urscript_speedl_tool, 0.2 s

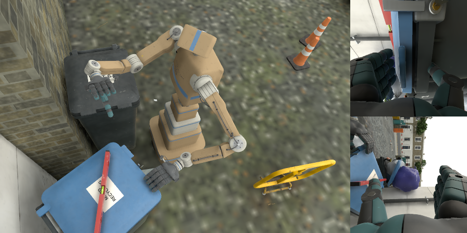R -237 1121 681, 44 -5 -90, -3 -100 5, 156, tips 0 -96 181, 43 93 184, 14 93 184, -14 93 184, -43 93 184. L 19 1478 349, -80 6 -60, 4 100 5, 88, tips 0 62 180, 43 -52 184, 14 -52 184, -14 -52 184, -43 -52 184. Camera 2499, 9 87 48, 99 -11 0

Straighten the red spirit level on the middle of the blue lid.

speedl(in_tool([0.003, 0.003, -0.009, 0.00, 0.00, 0.00]), a=5) # right
rq_move(0) # right
set_thumb([0.000, 0.000, 0.000]) # right
set_index([0.000, 0.000, 0.000]) # right
set_middle([0.000, 0.000, 0.000]) # right
set_ring([0.000, 0.000, 0.000]) # right
set_little([0.000, 0.000, 0.000]) # right
speedl(in_tool([-0.058, -0.021, 0.006, -0.02, 0.15, 0.03]), a=5) # left
rq_move(131) # left
set_thumb([0.000, 0.000, 0.000]) # left
set_index([0.000, 0.000, 0.000]) # left
set_middle([0.000, 0.000, 0.000]) # left
set_ring([0.000, 0.000, 0.000]) # left
set_little([0.000, 0.000, 0.000]) # left
